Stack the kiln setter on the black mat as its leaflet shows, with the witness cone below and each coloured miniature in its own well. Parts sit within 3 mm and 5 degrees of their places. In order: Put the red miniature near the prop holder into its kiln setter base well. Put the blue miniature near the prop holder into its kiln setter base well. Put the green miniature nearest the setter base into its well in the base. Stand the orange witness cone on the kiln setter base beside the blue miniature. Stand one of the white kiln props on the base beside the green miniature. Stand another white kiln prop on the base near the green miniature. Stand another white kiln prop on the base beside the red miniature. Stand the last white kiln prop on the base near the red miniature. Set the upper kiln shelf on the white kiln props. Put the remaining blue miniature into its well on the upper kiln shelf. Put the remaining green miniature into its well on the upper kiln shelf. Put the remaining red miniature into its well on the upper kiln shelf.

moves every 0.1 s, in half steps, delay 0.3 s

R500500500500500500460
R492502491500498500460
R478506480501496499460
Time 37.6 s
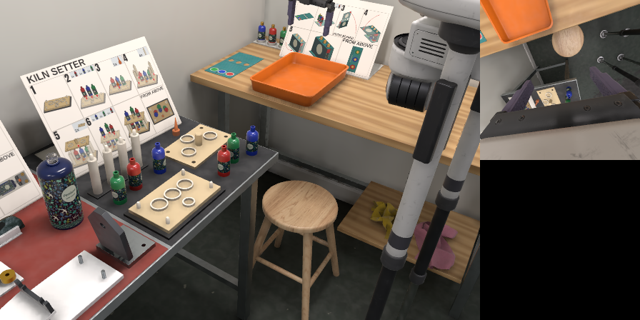C535 R554614582500600509580505440110e642579569

R457516463504488496500
R438526449509478495460
R425534439513468493473
R420536433514462492500
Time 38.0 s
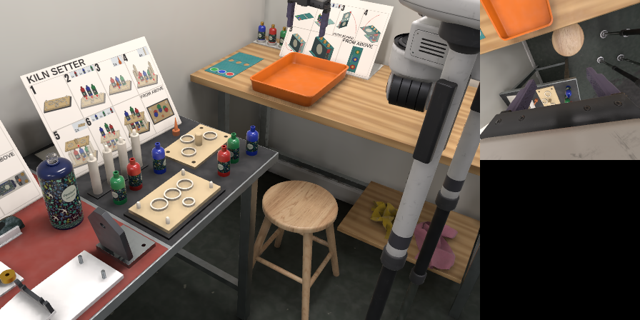C535 R550615578501599510583505444083e638578570

R418536431517458492500e399510527
R417536433517456492500e390526530
R417538433519452493500e392518517
R417536433521450496500
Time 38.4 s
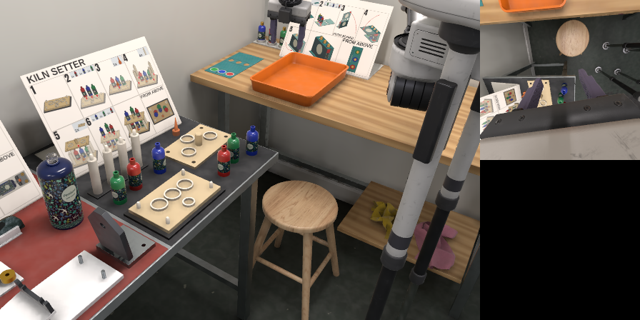C535 R536622566503598519593504464064e625575573

R416536431521448499500
R414534433520446501500e403506490
R416536434521446502500e400534496
R416536434521446505500e405538493
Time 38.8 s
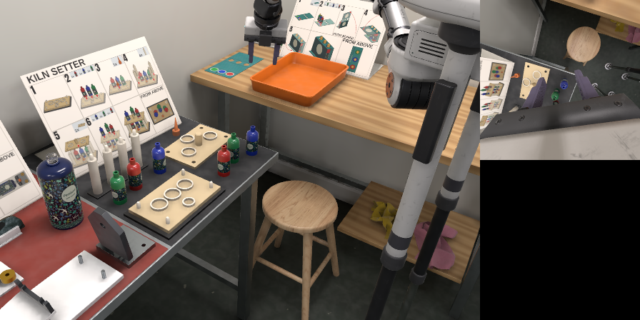C535 R516630550496594535600503504056e597577575

R414536433521446508500e416524484
R414532433520444509500
R413534431518444510500
R413534428515446513500
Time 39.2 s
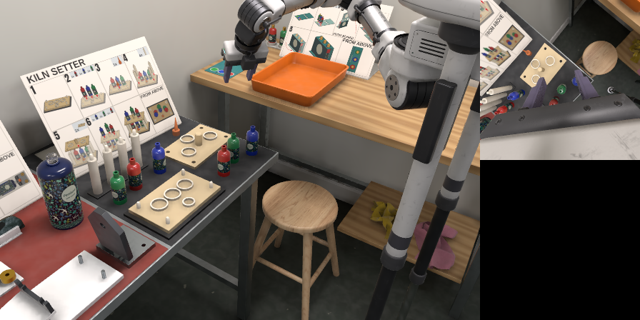C535 R498638537479587544591501542056e577582573

R411536427514446515500
R410536425512446516500
R410536425511448517500
R413536425508452517500
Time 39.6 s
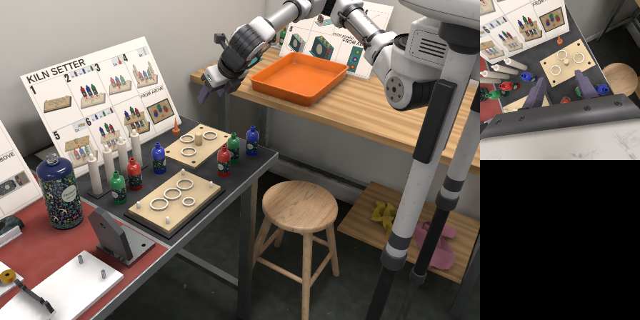C535 R480645522455579541567500574056e563586568

R413536425507456516500
R413536425507458516500
R420536430502462514500
R427536437501470513500e460532472
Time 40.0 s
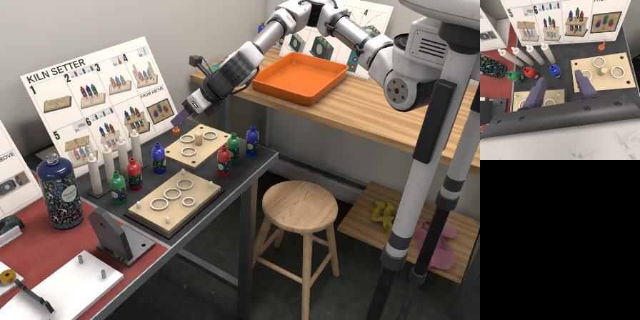C535 R462652506435571526537500593056e551593562

R443536460500480508500e468516472
R464534485e481512482
R480526502
R491514505
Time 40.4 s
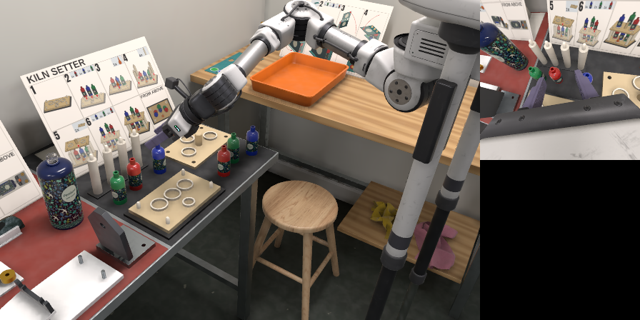C535 R447660492425565512515500599056e542599556

R497504503
hold
hold
R497504500
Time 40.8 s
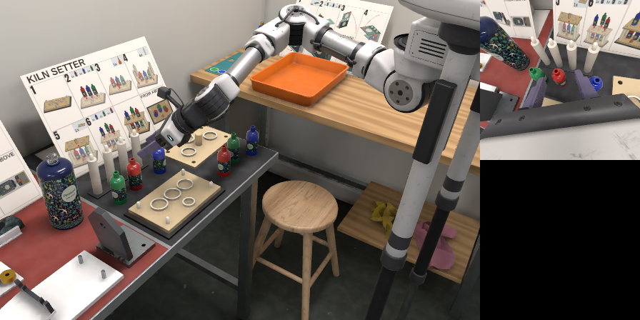C535 R444664492424565511514500599056e541601555

R492518494
R483534488501498501500
R476548489
R470556498
R470556501501498499500
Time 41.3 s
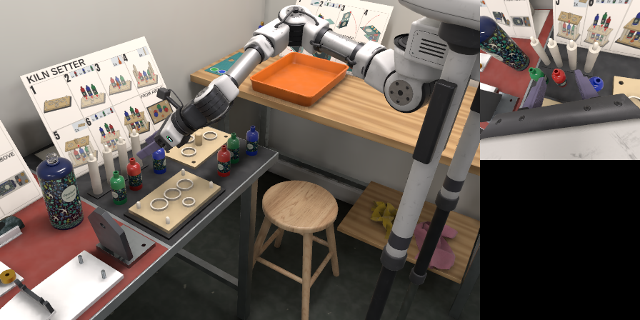C535 R443665492424565511514500599056e540602555

R472554505e484528483
R476544504500500500500
R483534502
R490518501
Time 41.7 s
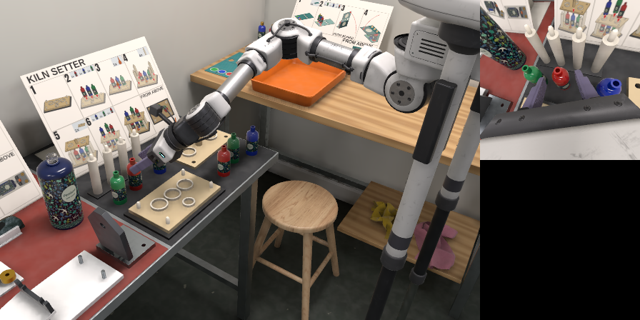C535 R438676491424564510513499599056e536611551

hold
hold
hold
R500500500500500500460
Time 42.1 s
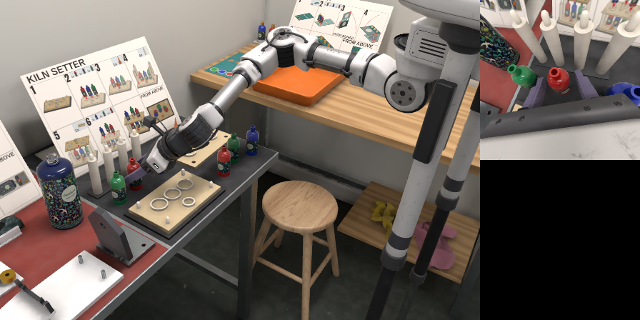C535 R433683492424564510513500599056e534615549

R500500500500500500460
R500500500500500500460
R500500500500500500460
R500500500500500500461
hold
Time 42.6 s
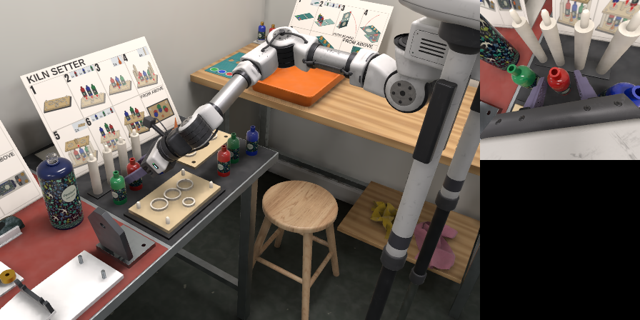C535 R434683492424564510513500599039e534615549

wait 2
R500480500
R504460496
R516440482
R529436464e500454494
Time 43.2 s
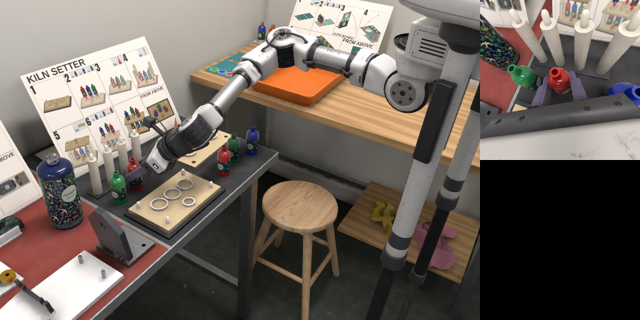C535 R434682492424564510513500599034e535614549

R543442446
R554456432
R559472425
R557486427e482488473
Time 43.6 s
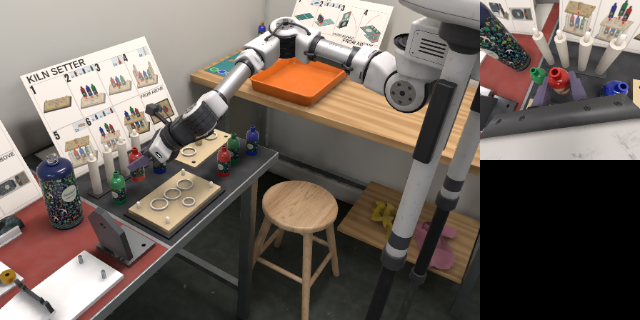C535 R439670485424564510513499599034e535606548

R547508439e480502470
R535524456e482514475
R519536476e489522488
R507536490e493518493
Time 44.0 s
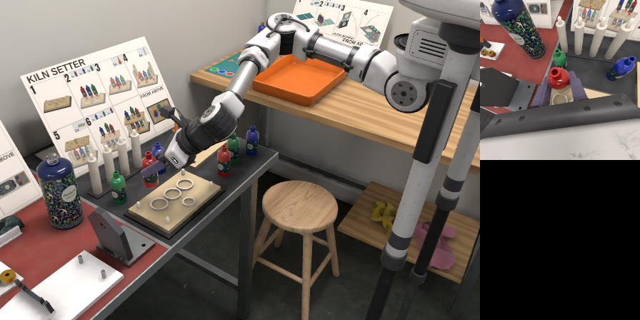C535 R451667470424564511513499599034e531604543

R503526497
R501514499
hold
hold
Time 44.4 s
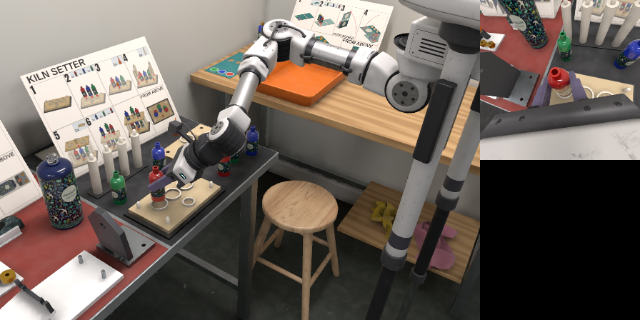C535 R454673467424564510513499599034e529608541

hold
R499502501
R500506503
R500510503
R501510501
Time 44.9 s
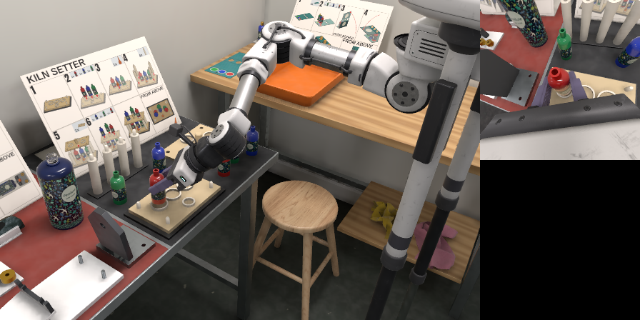C535 R454674467424564511513499599034e529609541

R500510500
R500510500
R500510500
R500510500
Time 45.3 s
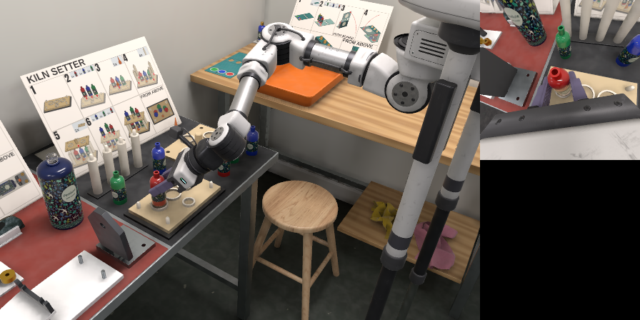C535 R454676468424564511513499599034e529610541

R500510500
hold
hold
R500504500500500500524
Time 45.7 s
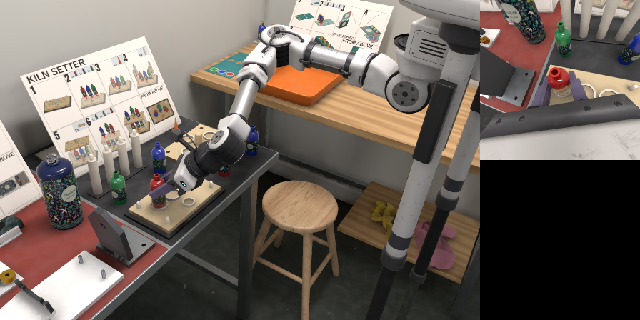C535 R454678467424564510513499599034e529611541

hold
hold
hold
hold
hold
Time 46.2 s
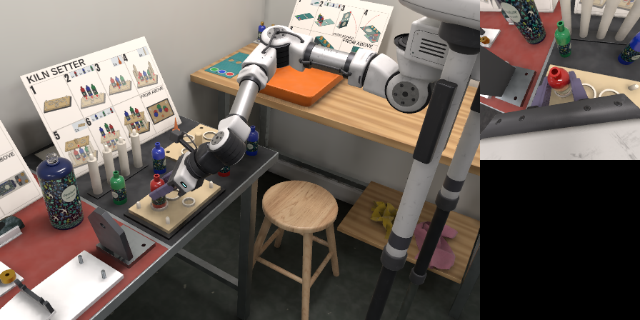C535 R454679468424564511513499599042e529612541

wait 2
R511480497
R523458501500498500500
R532438514500494500500e525456532
R533428532500488500500e542444551
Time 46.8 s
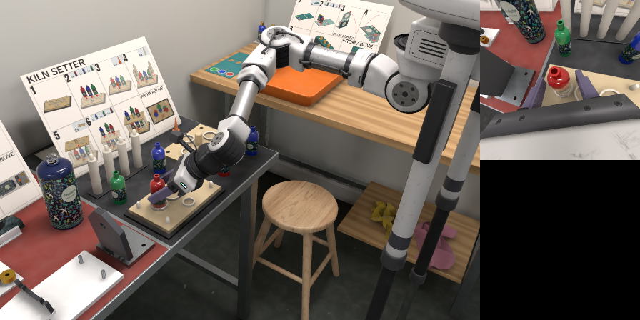C535 R454679467424564511513499599058e529611541

R527434560500484500500e567444577
R517448585500480500500e587452589
R508466602500478500500e599462590
R500478608500478500500e602472582
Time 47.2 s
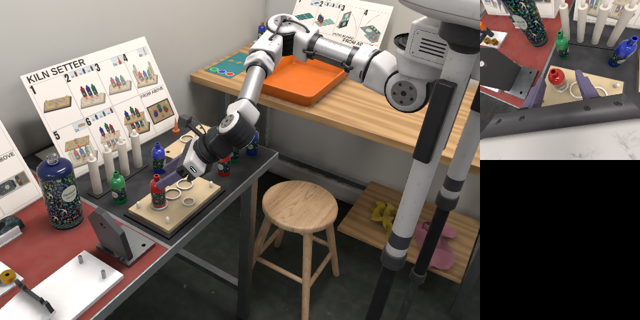C535 R460667470424564507509499600058e534603547

R493490609500478500500e599476566
R489498607500478500500e589478551
R483514596500482500500e566486534
R479526577500486500500e538496519
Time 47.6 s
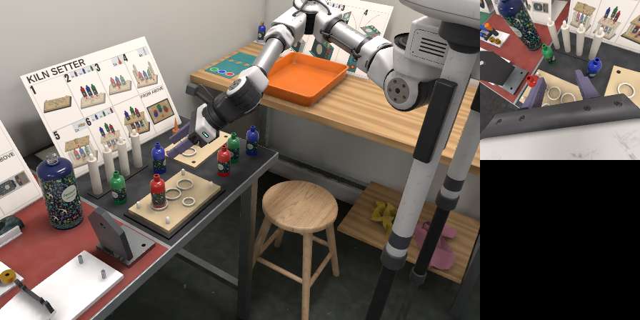C535 R462659493424565494492499600058e559594568

R479534545500490500500e507514507
R480536519e491522503
R487526501500498500500
R493512498
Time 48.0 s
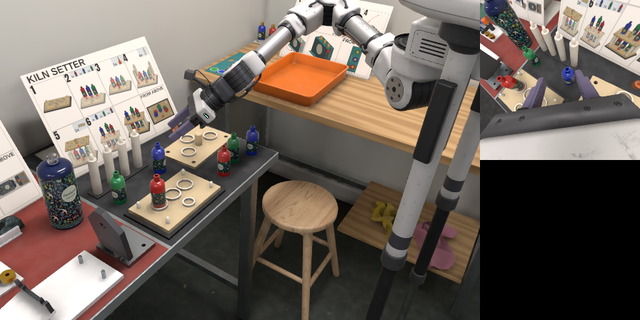C535 R459662509425565485481500598058e567592572

hold
hold
hold
R493516498
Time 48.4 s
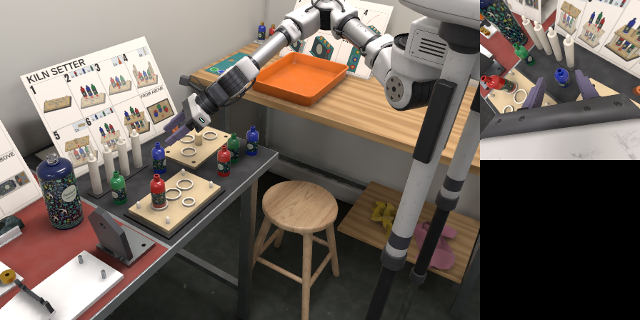C535 R456667512425564484478500598058e566596573

R486534497
R479546495
R476548495499502499500e472538491
R475548494
R476546492
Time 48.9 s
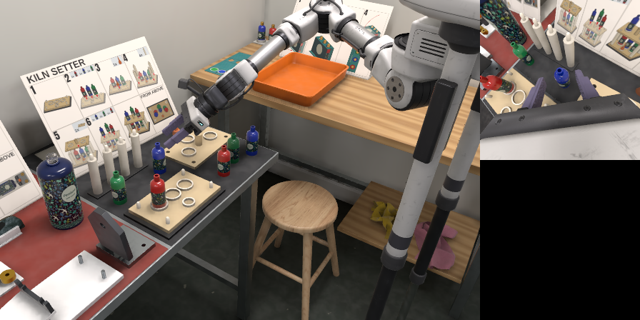C535 R455670511425565484478500598058e564599573

R479538495
R484526498
R493514498
hold
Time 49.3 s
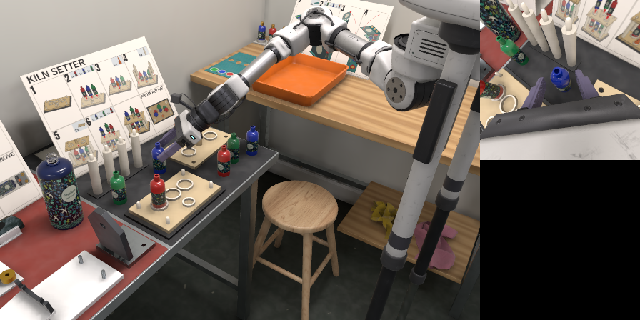C535 R449681510426565484479500598058e558610570

hold
hold
R500500500501500499460
R500500500501500499460
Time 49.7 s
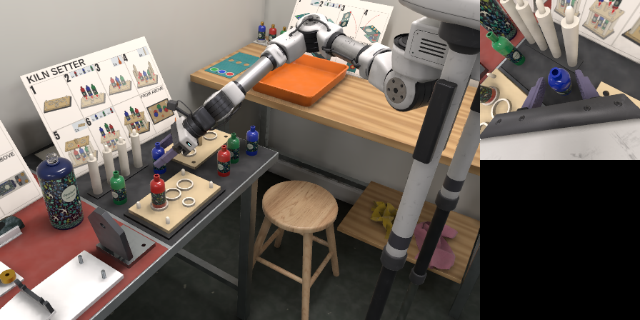C535 R447683510426565484479500598058e557612570

R500500500500500500460
hold
hold
R500500500500500500460
R500500500500500500465
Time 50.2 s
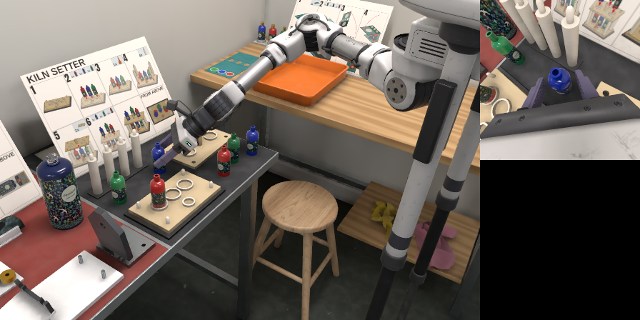C535 R447684510426565484479500598055e557611570

hold
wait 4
R501480499500498500500
R502458493500496500500e503454497
R509440472500490500500e500434492
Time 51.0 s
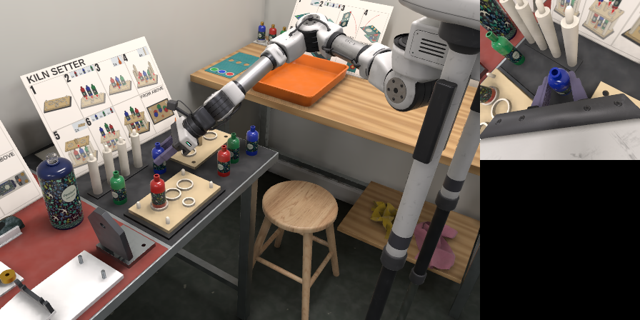C535 R447683510426565484479500598034e557611570

R520436445500482500500e499432487
R529446423500476500500e496442484
R535460409500472500500e491456481
R539476402500472500500e486466480
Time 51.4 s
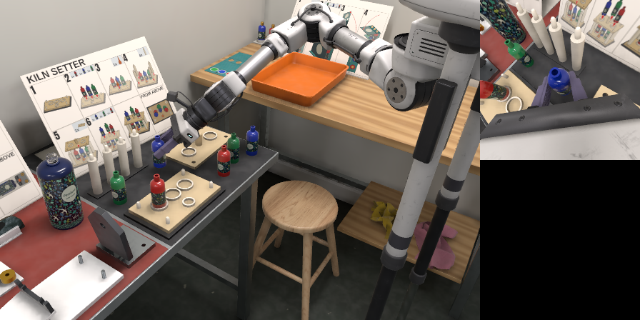C535 R449675506427565480474500597034e557603569

R539488402500474500500e481482480
R533506419500478500500e479508487
R524522438499484501500e480526494
R514536465499490501500
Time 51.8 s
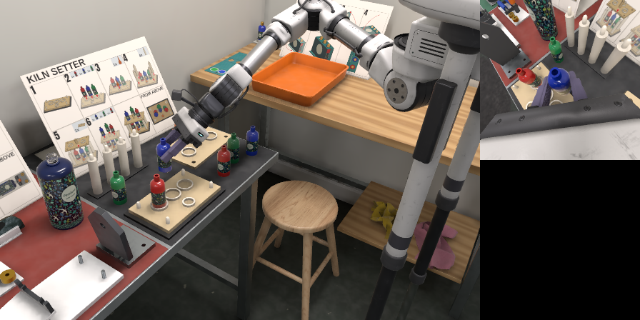C535 R456667487432565467456500590034e555594566

R507538485500494500500
R503528497
R500512500
R499504501
